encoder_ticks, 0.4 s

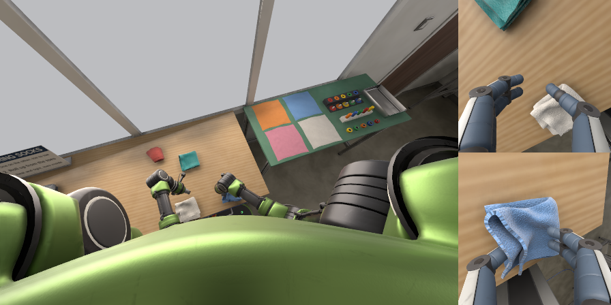R joints -49 -12 87 14 -61 132, 263 -28 845, 1 -37 -93, 2 -93 37, 40, tips 0 -29 145, 12 28 146, -12 29 146. L joints 23 -21 101 24 -104 34, 293 260 892, 17 4 -99, -52 -85 -12, 36, tips 0 27 145, 12 -26 146, -12 -26 146. Torso joints 839. Base. Head -5 66. Camera 91 -4 1821, 41 -4 -91, -9 -100 0
1489,1909,3035,2204,1349,3556,40,0,-29,145,12,28,146,-12,29,146,2308,1807,3200,2319,866,2430,36,0,27,145,12,-26,146,-12,-26,146,839,0,0,2048,1991,2798

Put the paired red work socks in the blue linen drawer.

1528,1885,3055,2321,1408,3458,40,0,-29,145,12,29,146,-12,29,146,2308,1807,3200,2319,866,2430,36,0,27,145,12,-27,146,-12,-27,147,839,0,0,2048,1992,2798
